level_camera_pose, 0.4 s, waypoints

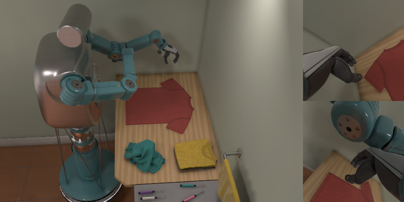R -128 1252 1544, 0 100 0, 4 0 100, 38, tips 15 20 124, 21 73 125, 4 73 125. L 146 1243 1614, 0 100 0, -96 0 -28, 39, tips 16 -19 125, 21 -73 125, 4 -74 125. Base. Camera 2220, 1 71 71, 100 -2 0
R468813636500600500504500600038t500500500i500500500m500500500 L537811654500600500404500472039t500500500i500500500m500500500 B500500500

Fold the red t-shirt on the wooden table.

R468817636500600500503500600038 L537815654500600500404500472043t500501500i500498500m500498500
